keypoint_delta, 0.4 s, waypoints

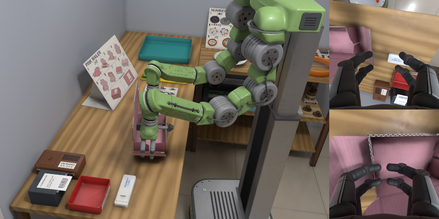R -38 1008 1389, -4 98 -20, -1 -20 -98, 9, tips 18 -13 131, 18 13 131, -18 13 131, -18 -13 131. L -40 895 1027, -5 99 14, -3 13 -99, 59, tips 18 41 147, 18 -34 147, -18 -34 147, -18 36 147. Base. Camera 1070, 2 57 82, 100 -3 0

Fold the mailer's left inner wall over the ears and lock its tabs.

R500513502505501502505498493t500496503i500500500m500500500r500489506 L499507477500497515498503480t500492500i500503500m500503500r500496500
